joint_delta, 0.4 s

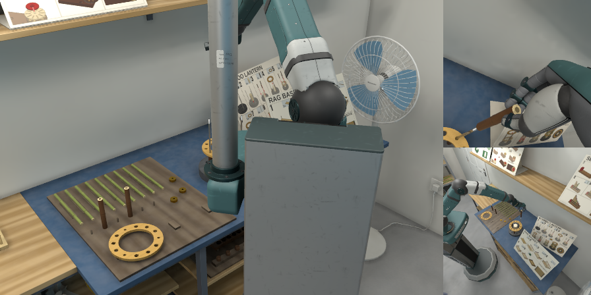R joints -30 43 84 16 0, 639 353 1206, 0 0 -100, 86 50 0, 7, tips 16 36 125, 24 58 125, 6 57 126. Torso joints 888. Base. Camera -846 -12 1764, 85 21 -48, 23 -97 -2

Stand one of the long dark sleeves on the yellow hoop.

R500510502488500493t501508498i499496499m500497498
